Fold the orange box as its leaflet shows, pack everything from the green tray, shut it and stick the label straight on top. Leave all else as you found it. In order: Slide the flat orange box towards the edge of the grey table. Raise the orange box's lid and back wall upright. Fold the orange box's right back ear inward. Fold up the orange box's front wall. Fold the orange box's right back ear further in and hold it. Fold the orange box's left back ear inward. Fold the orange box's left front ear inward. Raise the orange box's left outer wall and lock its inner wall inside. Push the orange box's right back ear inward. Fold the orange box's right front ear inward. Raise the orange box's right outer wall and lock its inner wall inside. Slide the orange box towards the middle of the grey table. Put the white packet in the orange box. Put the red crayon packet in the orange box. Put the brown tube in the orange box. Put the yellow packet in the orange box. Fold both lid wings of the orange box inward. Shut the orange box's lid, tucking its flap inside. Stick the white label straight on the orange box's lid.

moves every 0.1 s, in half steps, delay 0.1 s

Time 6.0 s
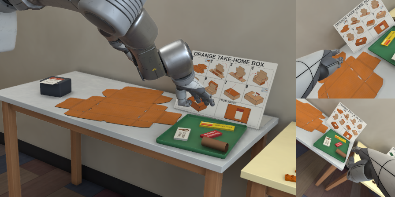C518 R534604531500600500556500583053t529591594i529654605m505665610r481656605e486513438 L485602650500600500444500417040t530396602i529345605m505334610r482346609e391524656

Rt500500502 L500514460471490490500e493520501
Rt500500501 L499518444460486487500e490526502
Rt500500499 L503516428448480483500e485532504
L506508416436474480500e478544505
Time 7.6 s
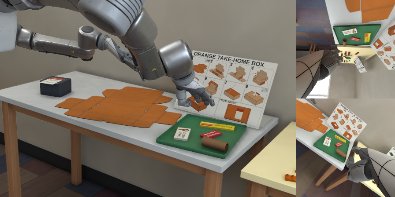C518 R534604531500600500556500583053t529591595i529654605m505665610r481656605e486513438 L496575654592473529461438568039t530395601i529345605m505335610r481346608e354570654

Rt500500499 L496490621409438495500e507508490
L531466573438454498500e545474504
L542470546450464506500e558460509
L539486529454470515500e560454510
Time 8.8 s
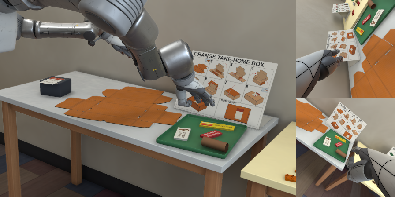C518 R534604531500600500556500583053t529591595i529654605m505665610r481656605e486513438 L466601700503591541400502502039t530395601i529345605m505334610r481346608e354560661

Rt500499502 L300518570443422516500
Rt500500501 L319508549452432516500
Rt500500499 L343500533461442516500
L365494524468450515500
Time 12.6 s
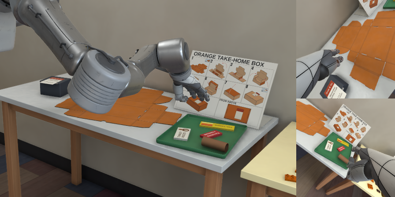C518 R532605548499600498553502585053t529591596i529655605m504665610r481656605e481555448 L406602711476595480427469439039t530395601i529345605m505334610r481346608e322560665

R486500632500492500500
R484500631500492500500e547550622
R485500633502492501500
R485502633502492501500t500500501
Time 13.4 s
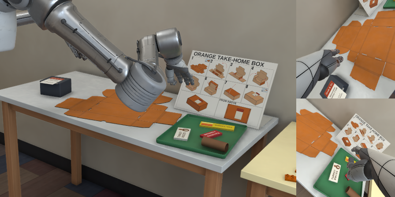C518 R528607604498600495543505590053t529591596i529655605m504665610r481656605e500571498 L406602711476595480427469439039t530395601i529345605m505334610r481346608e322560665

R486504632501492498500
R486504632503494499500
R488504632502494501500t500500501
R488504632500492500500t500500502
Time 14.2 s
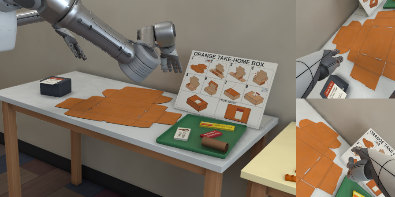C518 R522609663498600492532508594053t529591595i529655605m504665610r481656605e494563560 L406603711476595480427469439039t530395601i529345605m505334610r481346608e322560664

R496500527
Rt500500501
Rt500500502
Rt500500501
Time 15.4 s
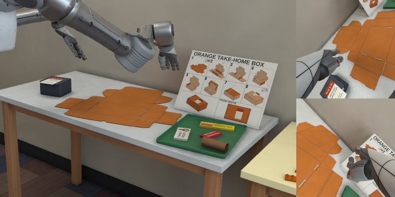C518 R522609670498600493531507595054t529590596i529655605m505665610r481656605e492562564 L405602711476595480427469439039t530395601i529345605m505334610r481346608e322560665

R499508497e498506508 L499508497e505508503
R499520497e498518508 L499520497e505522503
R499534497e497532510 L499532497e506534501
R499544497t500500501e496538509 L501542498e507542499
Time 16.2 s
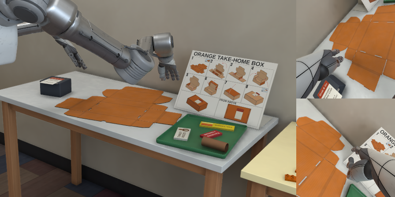C518 R522623670498600493531507595053t529591596i529655605m504665610r481656605e492575564 L406616711476595480427469439039t530395601i529345605m505334610r481346608e322574664

R499540497e496540509 L498540499e506542501
R499540497e496540509 L498540499e506542501
R499542497t500500501e498540508 L499540497e506542501
R499540497t500500502e498540508 L499540497e506542501
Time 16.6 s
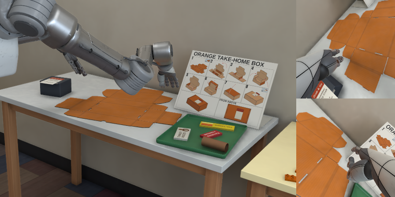C518 R522631670498600493531507595053t529591594i529655605m505665610r481656605e492582564 L405624711476595480427469439039t530395601i529345605m505334610r481346608e322580664

R499538497t500500501e498538508 L499540497e506542501
R497538496t500500499e496538507 L499540497e506542501
R499538497e496538507 L499540497e506540501
R498538499e497538510 L501538498e506540501
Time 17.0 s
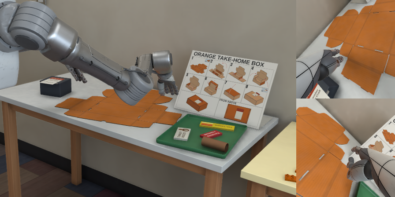C518 R522640670498600493531507595053t529591595i529655605m505665610r481656605e492591564 L405633711476595480427469439039t530395601i529345605m505334610r481346608e322589664

R498538499e498538508 L500538500e506542501
R499532497t500500501e499538506 L498532499e505540503
R499522497t500500502e501530507 L499520497e505530503
R499508497t500500501 L499506497
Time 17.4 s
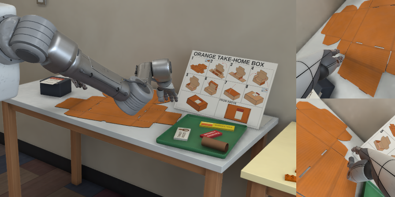C518 R522649670498600493531507595053t529591595i529655605m504665610r481656605e492601564 L405642711476595480427469439039t530395601i529345605m505334610r481346608e322599665

Rt500500499
hold
hold
hold
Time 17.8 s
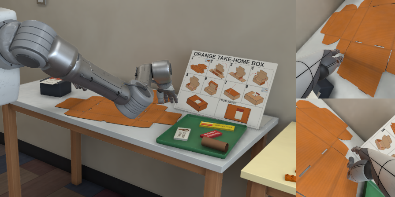C518 R522649670498600493531507595053t529591595i529655605m505665610r481656605e493601564 L405642711476595480427469439039t530395601i529345605m505334610r481346608e322599665

R499528497t500500501 L500530496
R497554496t500500502 L501556494
R497560496t500500501 L499560493
R499542497500500500500t500500499 L500542496
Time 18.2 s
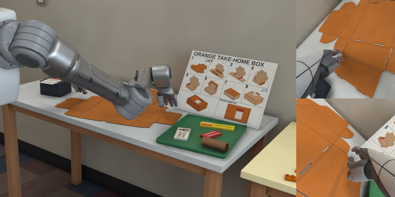C518 R522656670498600493531507595053t529591596i529655605m505665610r481656605e490604564 L405649711476595480427469439039t530395601i529345605m505334610r481346608e322603663

R497520496 L499522497
L497512496
Rm501496505
R500504500m502494508
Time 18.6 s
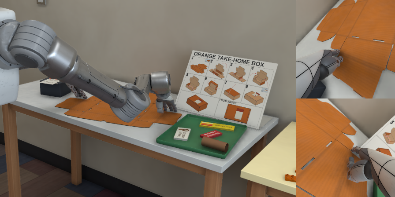C518 R522660669498600494531506595055t529591595i529655605m504668607r481656605e489605564 L405653710477596481427471438040t530395601i529345605m504333609r481346608e322604662

R499504497t500500502m502493509 L499506497
R495502487t500500501m503491511 L495504487m500502502
R489502472t500500499m502490511 L491502478
R478502458496502503500m502495506 L484500470496504503500m502503504
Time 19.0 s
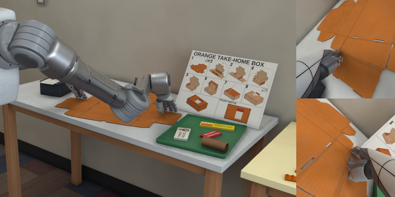C518 R522660669499600495531505595054t529591596i529655605m505667609r481656605e490606563 L405653710478596482427471438041t530395601i529345605m503332607r481346608e321605661

R470500447496504503500m501499500 L478498469496506503500
R466502443496506503500m499504495 L473500469496508503500m502505506
R464502442495506502500t500500501m498505492 L474500471496508503500m502505506
R464500442495508502500t500500502m497505492 L476502472496508503500m502505506
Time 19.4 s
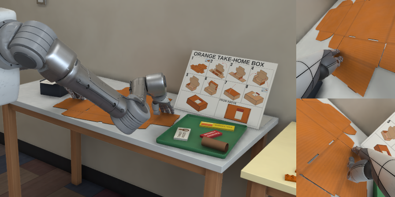C518 R517660660498600495534505594054t529591594i529655605m506667608r481656605e491612552 L402653705477596482425471441041t530395601i529345605m504332607r481346608e315606660

R464500442496510503500t500500501m497505492 L479500474498508504500m502506507
R465500440498510504500t500500499i501500501m499502497r500499502 L482502478498510504500
R464500437497510501500i501498503m501500501 L484502479496512503500
R462500437497512501500m502498502r500497504 L486502479496512503500m501506507
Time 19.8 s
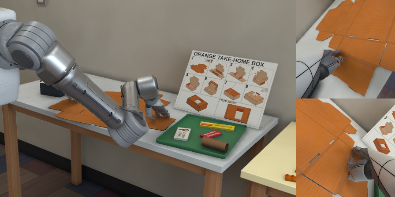C518 R509660647497600495540506591056t529591595i529656604m503671604r481657604e489620538 L397653700476596484421471446040t530395601i529345605m505333608r481346608e309607658

R461500438497512501500i500498502m501497504r500496504 L484502479496512503500m501507507
R462500437496512503500t500500501m501496505e491520451 L484502479496514503500m502507507
R462500437496512503500t500500502i499500500m500497504r500499501 L485502481498512504500m502507507
R464502437496510503500t500500501i499501498m500497503r500499500 L486502479498512504500
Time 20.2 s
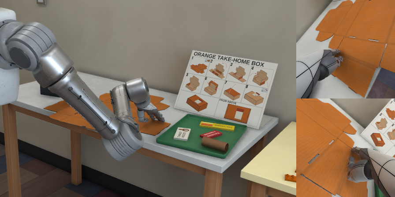C518 R502659636497600495547506588054t529591595i529654606m505668608r481656606e487624529 L395653696475596486417471452040t530395601i529345605m504334609r481346608e306607657

R466502443496510503500t500500499m500496504r500500499 L486502479496510504500m502506507
R469502449497508501500i499501498 L487502478496510504500m503507507
R472502453497508501500i500501500m500493507r499501499 L487504478496508503500m503506507
R473502455496508503500m500493508 L487504478498508504500
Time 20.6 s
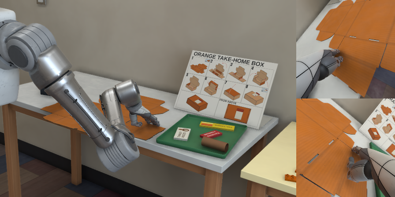C518 R495660625497600495553506585054t529591595i528655604m505667608r481656605e483628519 L393652693474596488414471458039t530395601i529345605m504335610r481346608e303606657

R476500459496506503500t500500501i501499501m500492509r500501500 L488504479497508505500
R485502472496504503500t500500502m499492509 L492504485m504506506
Rt500500501m499492509
Rt500500499r500499501
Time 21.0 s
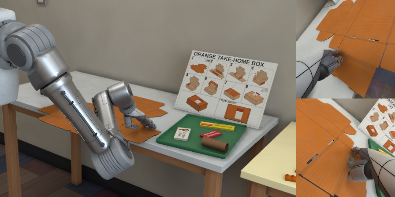C518 R491659617497600496556505582054t529591596i529655605m505666610r481657605e480631513 L391652690473596489412471461039t530395601i529345605m504334610r481346608e300606656

Rm498492508
R499500497 L497500496
R502480501496500503500m498494505 L500480500
R502462505496498503500m498494505 L505460507496502503500
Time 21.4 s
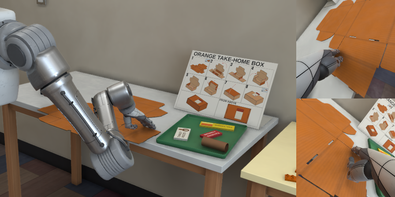C518 R491659617497600496556505582053t529591595i529655604m505665611r481656606e481631513 L391652690474596489412471461039t530395601i529345605m504334610r481346608e300606656

R492464507501492503500t500500502m499499501 L508464515499504497500m502503503
R476478508504486500500t500500501m501505496 L511482523504504493500m498496496
R455496509508474497500t500500499m502505495 L513504531504506487500m497495495
R438508512511464496500 L520516541506508479500m497496495
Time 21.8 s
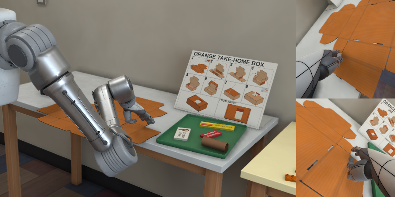C518 R489653619496600496552505585052t529591596i529655604m503662614r481656606e483629515 L393647693475596489411473463037t530395601i529345605m507339615r481346608e302604658

R424516514514456498500m501502498 L522526549509510473500m499498498
R414518515516450499500 L525530557511512470500
R410518515517446497500t500500501e504496484 L528532561512512468500
R411518516517446497500t500500502 L530534562512510468500
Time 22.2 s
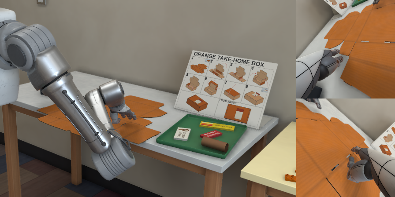C518 R474656622499600504524496597054t529591594i529655604m505666610r481656605e481630512 L398652704491600496406490469039t530395601i529345605m505334610r481346608e302606656

R419516515516452499500t500500501 L526532555510510471500
R431516513514460498500t500500499 L523526547510508476500
R454518506511472501500 L522520536508506484500
R476522504506484501500 L523516525504504491500
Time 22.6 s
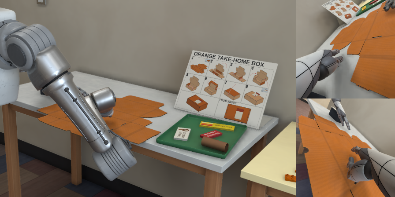C518 R457660626498599514490486598054t529591595i529655604m505666610r481656605e482629511 L404659716511599502404511476039t530395601i529345605m505334610r481346608e306609656

R491530500 L528516521
R496532498503498499500t500500501 L530518517501500498500
R500524500509500496500t500500502 L523512512
R502520501517500488500t499498506m500498501 L511504505
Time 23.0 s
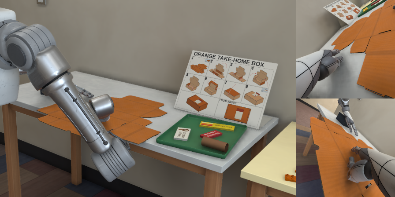C518 R454665627498598518482481597053t529593592i529655604m505667608r481656605e480631509 L411663721515599503404516478039t530395601i529345605m505334610r481346608e315609657

R505522503521500484500t498495508m499496503 L506500501
R504522504522502482500t498493510m499494506r501499501 L504500500
R506522505523502480500t498492511m499492509 L504500500
R507522504522500482500m499493508r501498502 L504500500
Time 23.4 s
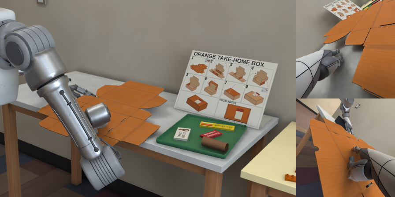C518 R455667629506594533480469593053t529592594i529655604m505667607r481657605e473634504 L412663722516599503404516478039t530395601i529345605m505334610r481346608e316610657

R506522501513500487500t498495509m499494507
hold
L501498498
hold
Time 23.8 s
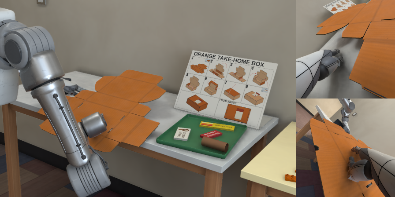C518 R456668630514588545477458588052t529592595i529655604m504666610r482655606e466638499 L412664722515599503404516478039t530395601i529345605m505334610r481346608e317610657

hold
hold
L501498498
hold
L501500498
L501500498
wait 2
L538498499503508499500
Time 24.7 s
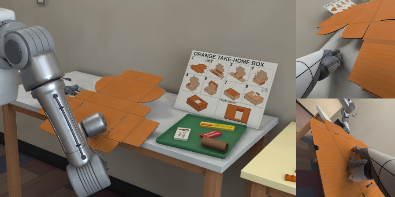C518 R456668630513588546476458588052t529593595i529655604m504666610r482655606e466638499 L413664722515599503404516478039t530395601i529345605m505334610r481346608e317610657

L575500497508518497500
R504512500 L597500497508524497500
R504512500492502498500 L592500499508522497500
R504508497487504500500 L576498500510518498500
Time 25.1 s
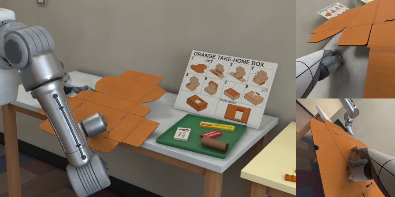C518 R455668630513588545476458588052t529593595i529655604m504666610r482655606e466638499 L428664722518598505402518491039t530395601i529345605m505334610r481346608e329608660

R504506497477504502500 L555498501511514496500
R505502498466504505500 L534498503511510496500
R506500496458504508500 L517498506511506496500
R505500494454504508500 L511498505511504496500i500503503
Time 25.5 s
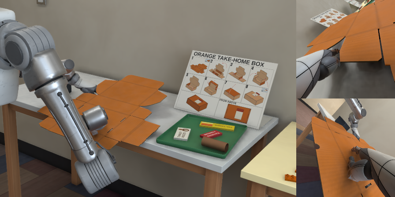C518 R455667629511594533478470593052t529593595i529655604m504666609r482655606e471636503 L438664723520597511402520501039t530395601i529345605m505334610r481346608e342605661

R506500492451504509500t498494510m502499502r499502498 L508494506511502496500i500503502
R506504492449506508500t498493511m503497505r498502498 L508490506512504495500i500501500
R506506492450504506500t498493511i499498502m504493509 L506484505512508495500i500498496
R504508493454502506500t498492512i499496506m504486516r497498503 L503470504513514493500
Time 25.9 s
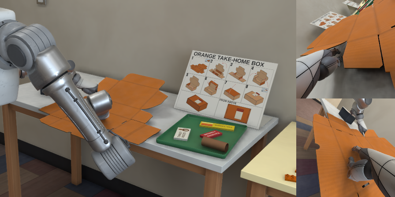C518 R456664627505600509481492598056t529592597i530657601m505672603r481659602e481630514 L440663724524596517403523506038t530395601i529348607m505334610r481346608e342605660

R504512491460502505500t497490512i498494508m504487516r497495507 L498452504516518490500
Rt497489513i498492510m504486516r498492509 L492430498517526488500i500498498
R502524492476502499500 L482414491518534487500i500498498
Rt500501500i499502497m499497504r501501498 L471408477516534490500i500498498
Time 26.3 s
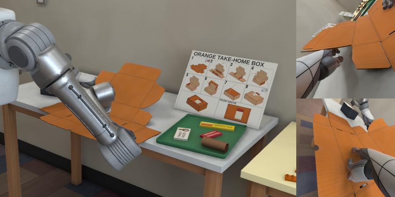C518 R456661627501600498482502598059t528588602i529655604m505670605r480657605e485627521 L439649725535590525408528528039t530395601i528346605m505334610r481346608e336602663

Rt500501501i499505493m499496504 L461418461514530494500
Rt501503499i499505493m499494507r502502497 L455428446510526498500
Rt501501494i499505493m499488515r502496504 L449440437506526501500i501499499
Rt500498491i499504493r501491510 L444456432503522504500e428484502
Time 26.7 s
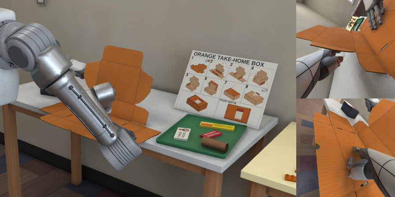C518 R456662626501600496481504598059t529592597i529661597m505674598r481662598e486627520 L432635716542587526415527545039t530395601i528346604m505334610r481346608e324601664

Rt500495490i499502496m498487517r500487515 L441470426498518508500
Rt500498499i500498503r499490512 L438482422494512513500i502499500
R501522494t500500504i501497505m497487516r499491511 L441492421493506514500
Rt500501505i501497503m498486516r499491511 L443504422493502519500i502499499
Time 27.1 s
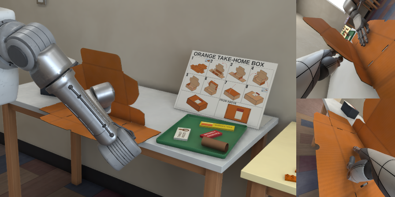C518 R456662626502600497481503598061t529589590i528660598m504673600r480660601e485626521 L419630701539590521419522554040t530395601i528344604m505334610r481346608e308598663

Rt500501503i502498502 L445510426493500519500i502498498
Ri502496505m499486516r500489512 L455512437494498517500
Ri502490512m500487516r501486514 L467512450495498515500
Ri501487514m501487515r502486514 L482508473495500511500i502499499
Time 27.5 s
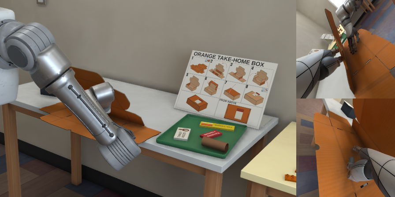C518 R456662626502600498481503598059t529590594i529658600m504672601r480659602e485627521 L408632687527595518416514552041t530395601i529343602m505334610r481346608e297597660

Ri500487514m502487515r502486514 L499500497496500504500
Ri499486514m502487515r503487513 L520492523496502500500
Rm502489513 L537486547494502499500i500501501
Ri498488511m501490512 L551482568491500500500
